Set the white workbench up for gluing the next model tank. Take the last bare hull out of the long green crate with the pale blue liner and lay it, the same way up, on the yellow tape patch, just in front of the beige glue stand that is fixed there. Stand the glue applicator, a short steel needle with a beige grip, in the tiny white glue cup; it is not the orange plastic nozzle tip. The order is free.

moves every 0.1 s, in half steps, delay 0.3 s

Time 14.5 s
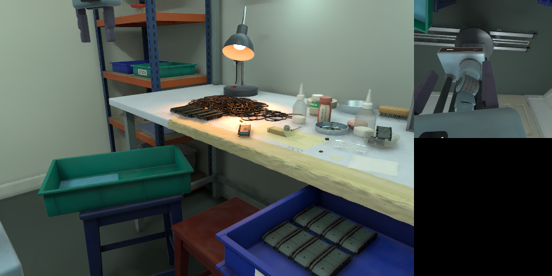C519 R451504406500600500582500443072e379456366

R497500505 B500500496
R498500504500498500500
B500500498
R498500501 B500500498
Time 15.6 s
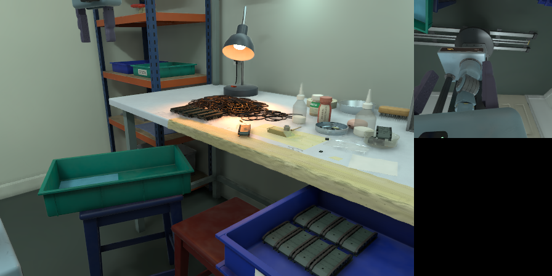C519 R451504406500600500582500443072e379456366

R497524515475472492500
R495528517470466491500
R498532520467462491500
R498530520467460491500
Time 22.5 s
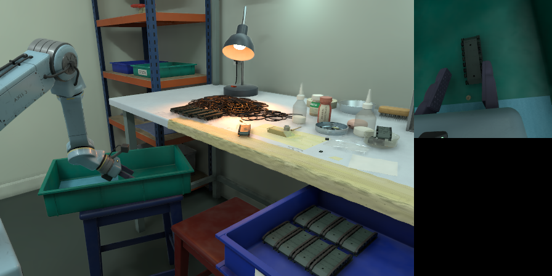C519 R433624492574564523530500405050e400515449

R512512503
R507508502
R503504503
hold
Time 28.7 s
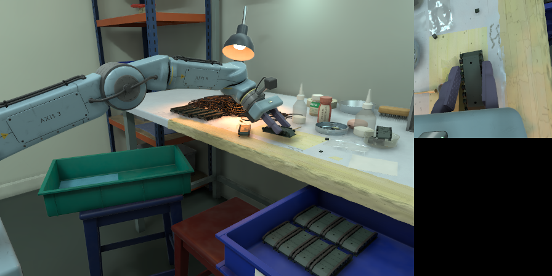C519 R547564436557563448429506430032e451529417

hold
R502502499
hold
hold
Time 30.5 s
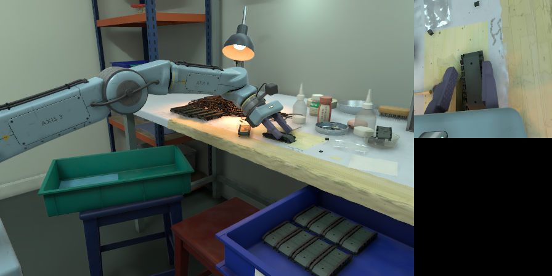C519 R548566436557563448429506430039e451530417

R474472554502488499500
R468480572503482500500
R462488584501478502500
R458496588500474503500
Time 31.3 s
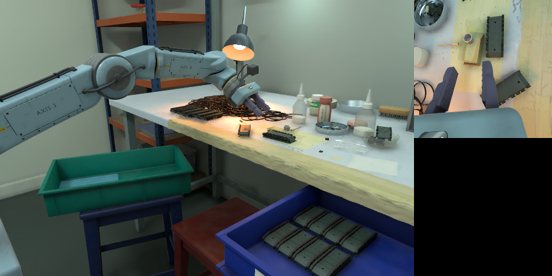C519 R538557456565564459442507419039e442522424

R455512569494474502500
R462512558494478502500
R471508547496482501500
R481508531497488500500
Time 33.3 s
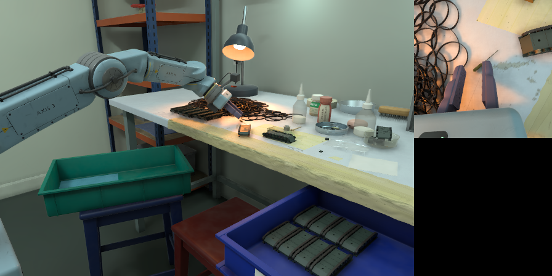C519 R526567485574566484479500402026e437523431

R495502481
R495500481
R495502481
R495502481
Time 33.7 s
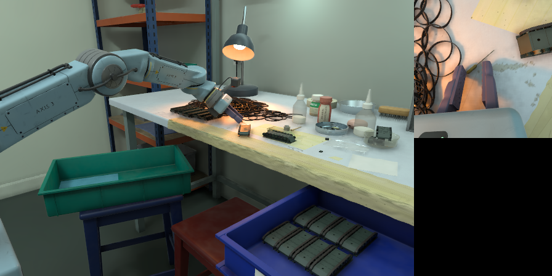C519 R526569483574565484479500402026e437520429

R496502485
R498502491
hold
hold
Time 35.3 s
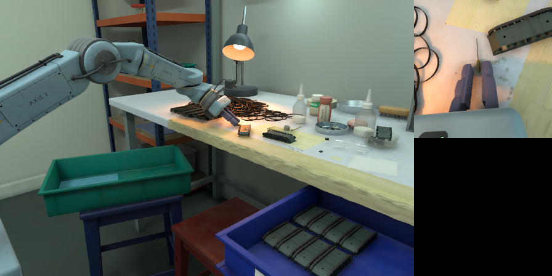C519 R522569475572564475467500406015e434514428

R504498499498512494500
R506500501499510496500
R507500499500506497500
R506502501
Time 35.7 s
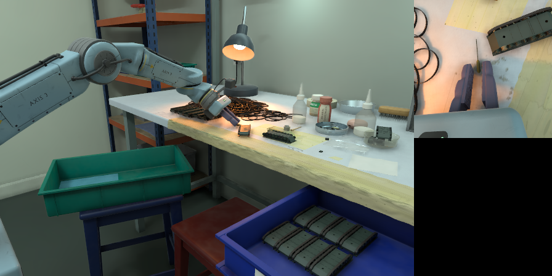C519 R522569475572564473465499406015e434515428

R503502500499500498500
R500500500
R498500501500500500485
hold
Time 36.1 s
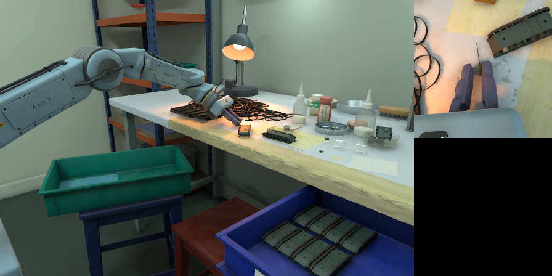C519 R523569475572562469460500408015e434519430

hold
hold
hold
hold
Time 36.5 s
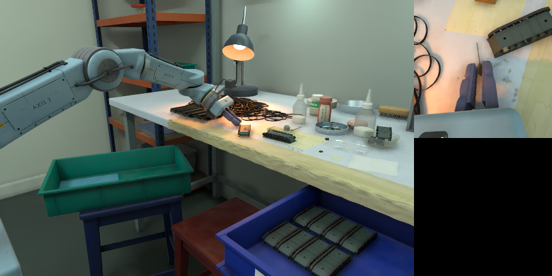C519 R523569475572562469460500408004e434519431

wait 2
R500494500
R502490499
R504482499504502499500
R506476498510504500500
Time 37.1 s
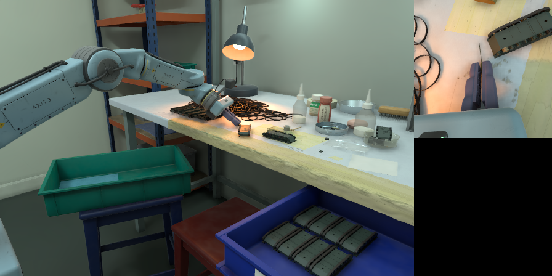C519 R523569475572562469460500408003e434519431

R509470498519506498500
R516470497526510497500
R523474497536514497500
R527478496543516496500
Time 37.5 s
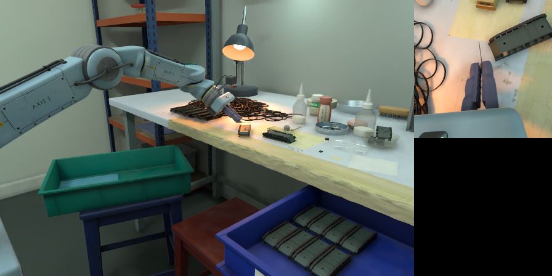C519 R524565475572562470459503409003e435518430

R529478495547516495500
R530478496547516495500
R530478496547518495500
R529480495547518495500
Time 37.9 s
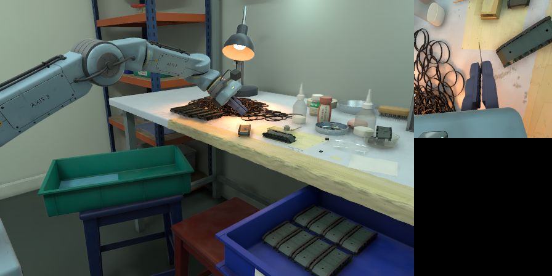C519 R528560474571567478452523416003e437515425

R529480495549518497500e520486464
R531478493549518497500e520490464
R530482489547522498500e516492469
R526484487544524501500
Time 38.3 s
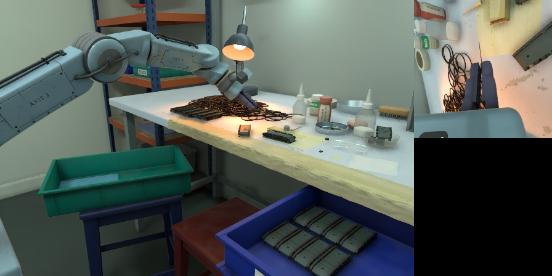C519 R535555473572569495442555440003e441511418

R525490483544526503500
R524492478542526505500
R523492474542528507500
R520494474540530509500
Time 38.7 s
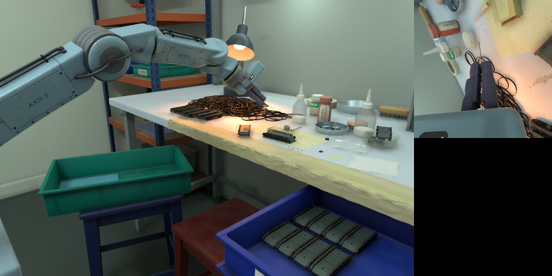C519 R542550471573568507435572474003e445510412

R520496474540530509500
R521494475540530509500
R520496474540530512500
R517500476538530513500
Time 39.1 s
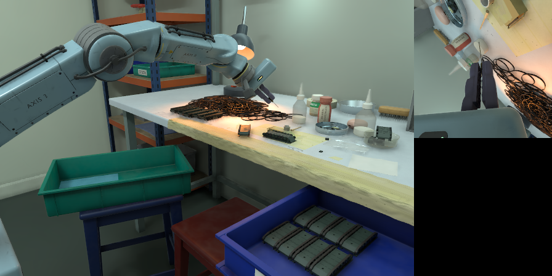C519 R547549466571569513430570512003e447509406

R514502476538532516500
R511506478537530517500
R509508480537530517500
R508510481536532520500
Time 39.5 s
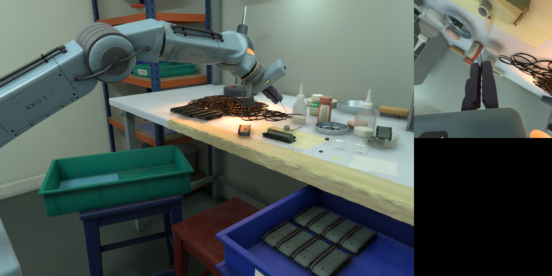C519 R551548460569570518432555548003e450509402

R505510481535530521500
R505510481532528521500
R503508488527524517500
R502508490521520514500
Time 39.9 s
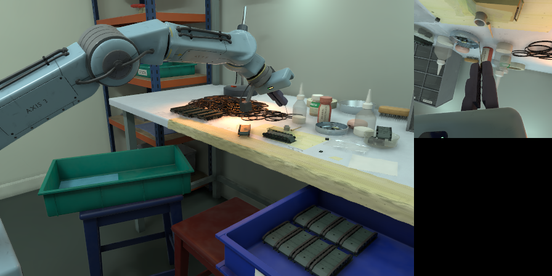C519 R553549456564573522441529575003e453511398

R501504492515512509500
R501502494508508504500
R502502499504504502500
hold
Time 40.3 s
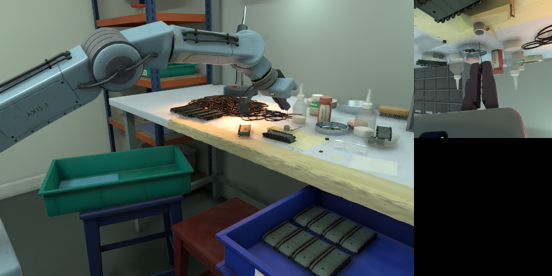C519 R554551453559577526455505589003e455512396

hold
hold
R500502500
R500504503
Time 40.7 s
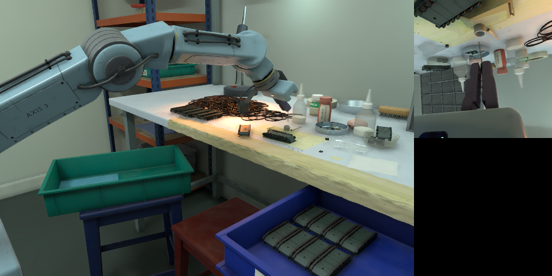C519 R554552452558577527458500591003e455512395

R500510503
R498514504
R500518503
R501520502
R501522502499500498500
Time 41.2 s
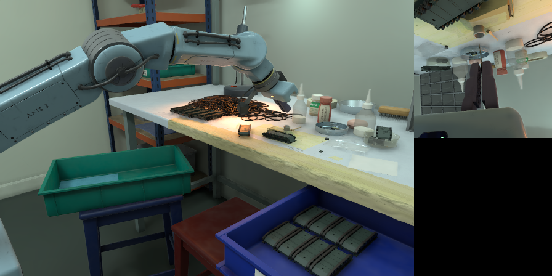C519 R554553452558577527458500591003e455512395

R500518500
R500514500
R502508499
R500504500
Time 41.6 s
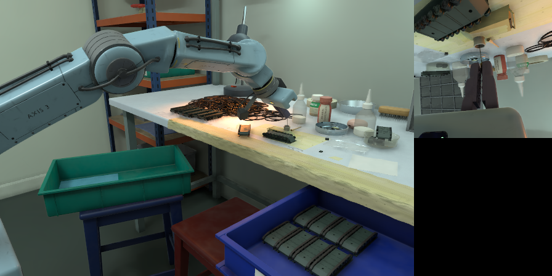C519 R554557453558577527458500591003e455513395

hold
hold
hold
R501500502500500500516
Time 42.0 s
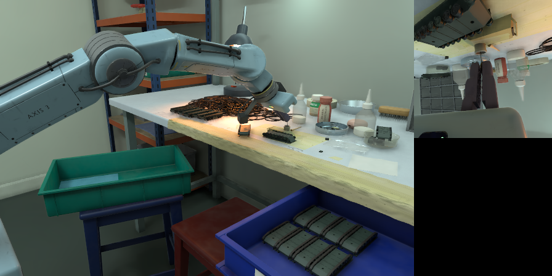C519 R554559453559576527458501591003e455513395

hold
R500500500
hold
hold
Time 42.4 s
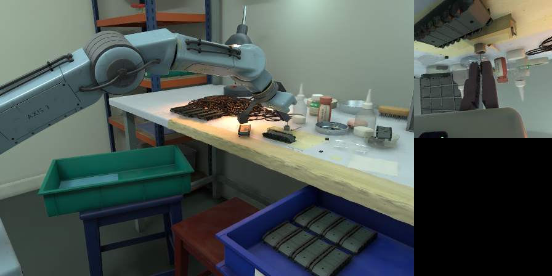C519 R554559453559576527458501591009e456514395

hold
hold
R498498501
R496494501
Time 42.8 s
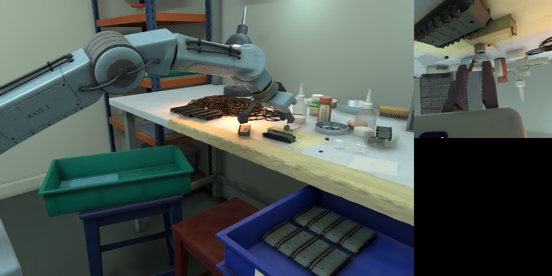C519 R554559453559576527458501591022e455514395

R490488500
R478478495500500500540e489466480
R462468487500500500540e478442469
R450456479500500500540e462424466
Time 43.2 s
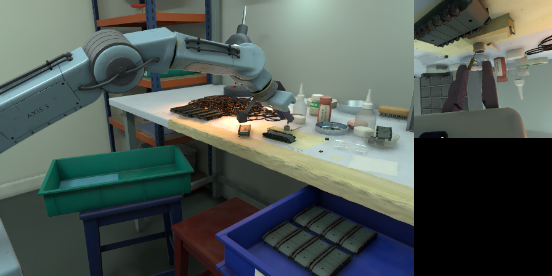C519 R553558453559576527458501591022e455513395

R437452473500500500540e451414465
R438452470500500500531e447420466
R442458475
R454468481
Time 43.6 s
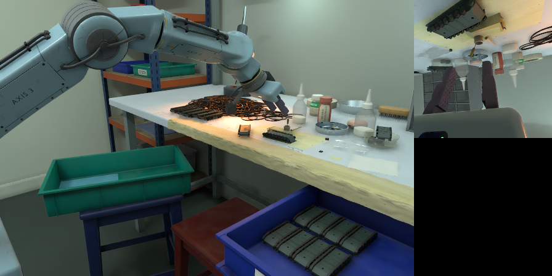C519 R544550450559576527458501591047e450501390

R472480487
R485488494
hold
hold
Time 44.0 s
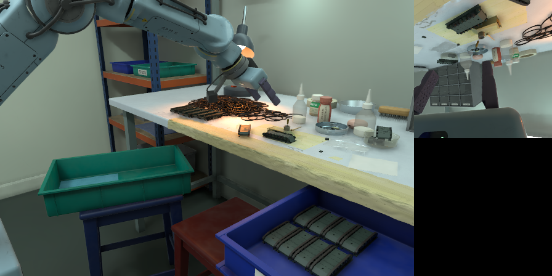C519 R533542445559576527458501591072e439486383

hold
hold
hold
hold
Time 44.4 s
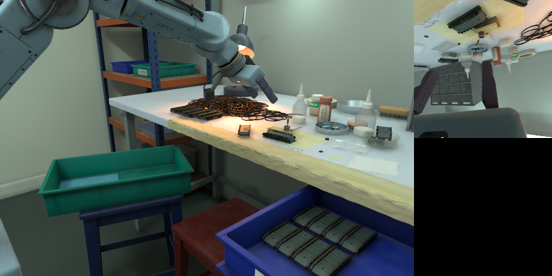C519 R532541444559576527458501591072e438484382

hold
hold
hold
hold
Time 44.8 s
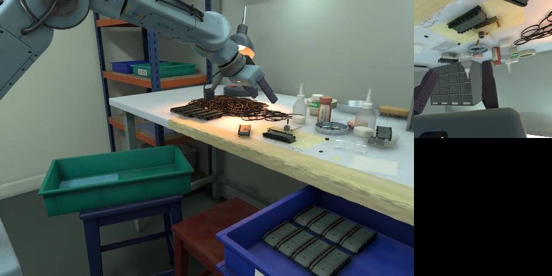C519 R532541444559576527458501591072e438484382

hold
hold
hold
hold
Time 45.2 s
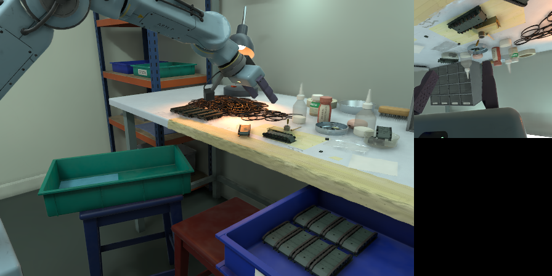C519 R532541444559576527458501591072e438484382

hold
hold
hold
hold
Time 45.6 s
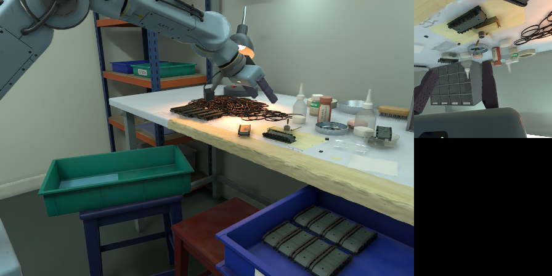C519 R532541444559576527458501591072e438484382

done
